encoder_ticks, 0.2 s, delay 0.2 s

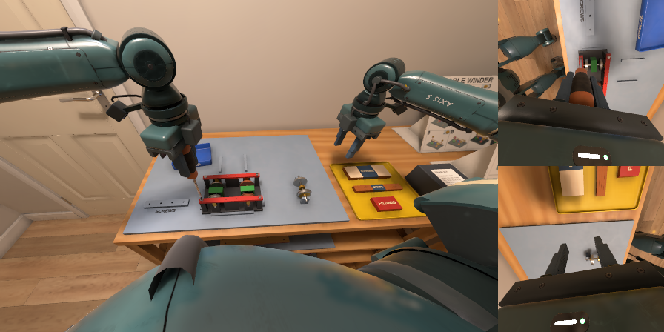R joints 79 83 -74 107 -90 95 -61, 389 -430 158, 0 0 -100, -100 8 0, 50. L joints 108 20 -94 104 107 -88 141, 392 25 225, -1 1 -100, 86 -52 -1, 29. Torso joints 391. Base. Head -18 47. Camera 105 -25 499, 65 -21 -73, -31 -95 0
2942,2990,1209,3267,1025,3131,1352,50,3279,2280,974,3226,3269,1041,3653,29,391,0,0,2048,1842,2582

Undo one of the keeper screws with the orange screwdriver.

2943,2990,1209,3267,1026,3132,1352,50,3247,2281,1020,3221,3248,1003,3192,0,390,0,0,2048,1844,2582
